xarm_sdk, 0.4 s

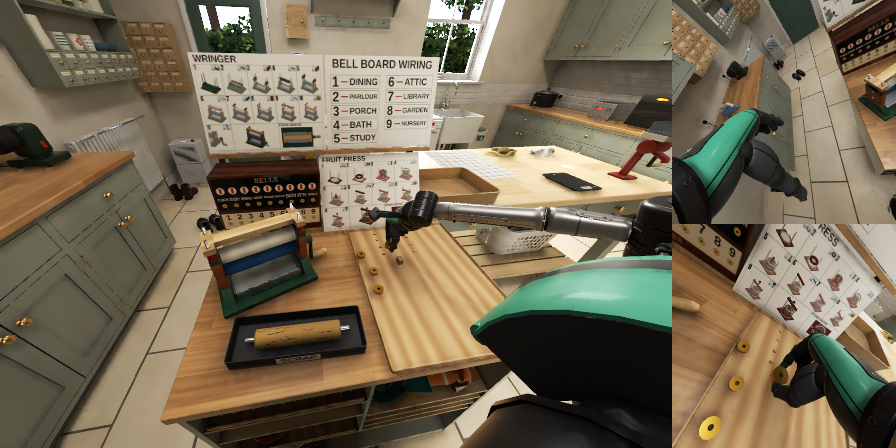R 459 -450 117, 1 1 -100, 90 -44 0, 13, tips 15 27 124, 15 64 126, 6 45 63, -10 42 57, -22 42 51. L 420 337 505, 0 0 -100, -100 0 0, 96, tips 15 12 123, 21 -106 124, 4 -106 125, -13 -107 122, -28 -104 102. Base. Head -29 35. Camera 90 -43 574, 70 -40 -59, -49 -87 1
right.set_servo_cartesian([458.9, -450.2, 117.0, 179.8, -0.4, 63.7])
right.set_gripper_position(113)
right.move_thumb(14.9, 26.8, 124.4)
right.move_index(15.5, 64.2, 125.5)
right.move_middle(6.5, 45.0, 62.6)
right.move_ring(-10.2, 41.8, 56.6)
right.move_little(-21.8, 42.0, 51.1)
left.set_servo_cartesian([419.8, 337.4, 505.2, 179.8, 0.0, -90.0])
left.set_gripper_position(850)
left.move_thumb(15.0, 12.0, 123.1)
left.move_index(21.1, -105.7, 124.2)
left.move_middle(4.0, -106.2, 125.3)
left.move_ring(-12.5, -106.9, 121.5)
left.move_little(-28.1, -104.4, 102.2)
base.move(0.0, 0.0, 0.0)
head.move(-29.3, 34.9)

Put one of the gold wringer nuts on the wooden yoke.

right.set_servo_cartesian([522.0, -389.6, 167.9, 179.8, -0.3, 71.9])
right.set_gripper_position(0)
right.move_thumb(16.2, 42.0, 120.5)
right.move_index(17.5, 49.9, 121.4)
right.move_middle(6.5, 45.0, 62.5)
right.move_ring(-10.4, 42.0, 56.5)
right.move_little(-21.5, 42.0, 51.0)
left.set_servo_cartesian([419.4, 337.9, 505.2, 179.9, 0.0, -90.0])
base.move(0.1, 0.0, 0.0)
